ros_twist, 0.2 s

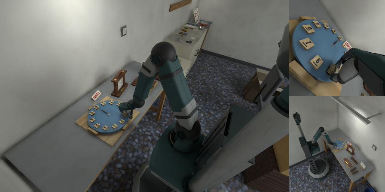R 480 -69 62, 2 -19 -98, 100 7 0, 14, tips 15 26 124, 15 66 125, 7 45 63. Base. Camera 70 435 847, 34 -65 -68, -84 -54 9

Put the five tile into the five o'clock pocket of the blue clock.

twist: {linear: {x: 0.001, y: 0.000, z: -0.034}, angular: {x: 0.00, y: 0.00, z: 0.00}}
gripper: {position: 0.000}
thumb: {thumb_x: 0.000, thumb_y: 0.000, thumb_z: 0.000}
index: {index_x: 0.000, index_y: 0.000, index_z: 0.000}
middle: {middle_x: 0.000, middle_y: 0.000, middle_z: 0.000}
cmd_vel: {linear: {x: 0.000, y: 0.000}, angular: {z: 0.00}}
